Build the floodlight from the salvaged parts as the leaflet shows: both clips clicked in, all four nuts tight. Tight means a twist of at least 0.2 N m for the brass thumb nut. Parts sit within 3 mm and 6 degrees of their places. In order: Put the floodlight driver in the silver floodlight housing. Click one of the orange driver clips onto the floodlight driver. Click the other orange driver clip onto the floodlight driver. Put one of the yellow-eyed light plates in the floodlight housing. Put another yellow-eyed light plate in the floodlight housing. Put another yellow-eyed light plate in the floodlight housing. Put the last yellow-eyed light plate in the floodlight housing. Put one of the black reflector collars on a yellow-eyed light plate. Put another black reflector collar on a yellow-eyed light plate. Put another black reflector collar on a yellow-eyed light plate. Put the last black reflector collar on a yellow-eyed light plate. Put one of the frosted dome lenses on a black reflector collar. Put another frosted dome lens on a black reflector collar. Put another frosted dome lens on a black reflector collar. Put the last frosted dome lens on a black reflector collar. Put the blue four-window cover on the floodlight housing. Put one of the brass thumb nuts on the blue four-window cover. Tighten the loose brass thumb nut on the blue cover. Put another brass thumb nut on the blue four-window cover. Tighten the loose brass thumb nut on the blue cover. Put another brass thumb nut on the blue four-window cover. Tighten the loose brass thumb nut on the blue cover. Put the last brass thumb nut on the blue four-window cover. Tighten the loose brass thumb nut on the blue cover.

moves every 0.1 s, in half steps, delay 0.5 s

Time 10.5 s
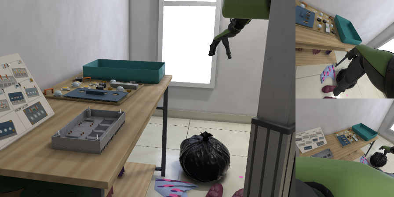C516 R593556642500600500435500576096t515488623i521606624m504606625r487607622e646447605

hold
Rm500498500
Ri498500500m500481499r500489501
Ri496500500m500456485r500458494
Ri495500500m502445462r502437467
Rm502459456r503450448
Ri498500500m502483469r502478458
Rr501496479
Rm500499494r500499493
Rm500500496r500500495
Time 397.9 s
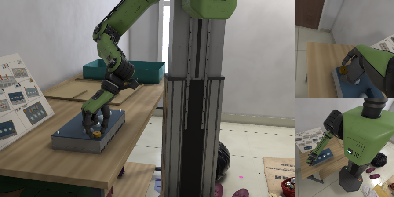C516 R461596481500600500419500441014t503527624i527567625m506545569r490542562e459526564

Ri496494498
Rt510505499i495495498
R500500500t510506499i494495498
Rt511506498i493495497
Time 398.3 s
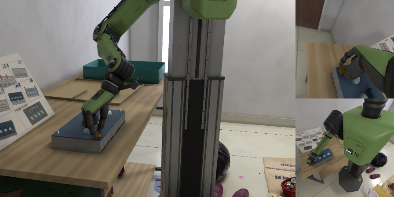C516 R461596481500600500419500441002t501534624i529558625m506545569r490542562e459526564

Rt512507498i494494497
Rt511508497i494493497
Rt510510497
Ri497491498
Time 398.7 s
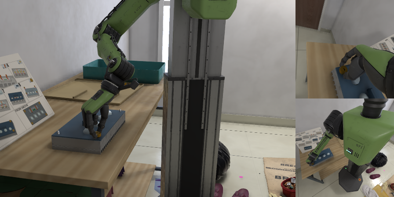C516 R461596481500600500419500441005t503532624i526560625m506545569r490542562e459526564

Rt503499500i498503500
Rt501496500i499505500
Rt499496500i501504500
Rt494499500i507502500
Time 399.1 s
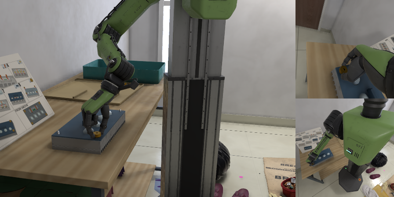C516 R460596481500600500419500441011t511528624i518564625m506545569r490542562e459526564

Rt487503500i512497500
Rt485507500i514494500
Rt490508500i510492500
Rt498509499i503492499
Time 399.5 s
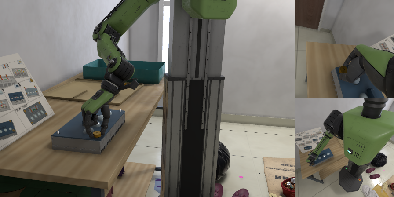C516 R460596481500600500419500441016t515525624i515568625m506545569r490542562e459526564

Rt505510499i496490498
Rt508510499i493490498
Rt509506500i495494499
hold
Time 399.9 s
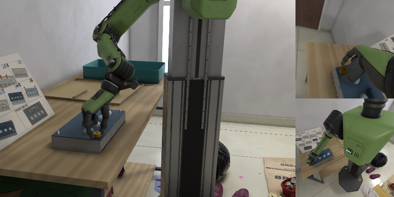C516 R461596481500600500419500441011t500528625i529565625m506545569r490542562e459526564

Rt510505499i496495497
Rt510505498i494495497
Rt511506498i494495497
Rt511507498i493494498
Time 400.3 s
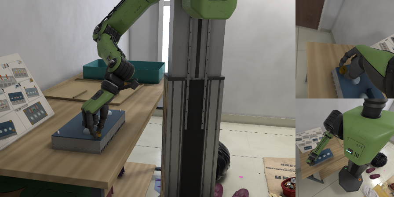C516 R461596481500600500419500441002t501535624i528558625m506545569r490542562e459526564

Rt511508498i494493498
Rt511509497i495492497
Ri497491497
Rt504499500i498502500
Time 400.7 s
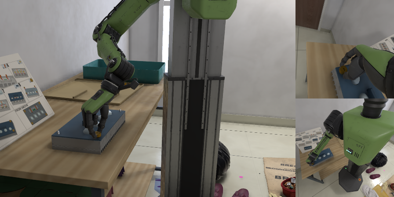C516 R460596481500600500419500441007t505531624i525561625m506545569r490542562e459526564

Rt502497500i499505500
Rt501496500i500505500
Rt496498500i504503500
Rt489501500i510499500
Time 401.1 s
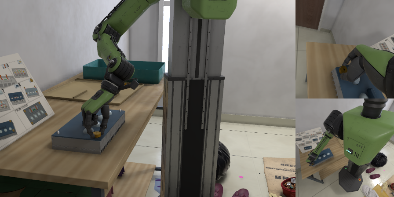C516 R460596481500600500419500441011t513528624i517564625m506545569r490542562e459526564

Rt485506500i514495500
Rt486508500i512493500
Rt494508499i505492499
Rt503510499i498491499
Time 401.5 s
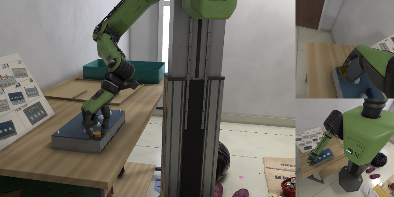C516 R461596481500600500419500441017t515524624i516569625m506545569r490542562e459526564

Rt508511499i494489498
Rt509506500i495493498
Rt509505500i496494498
Rt509505499i495495498
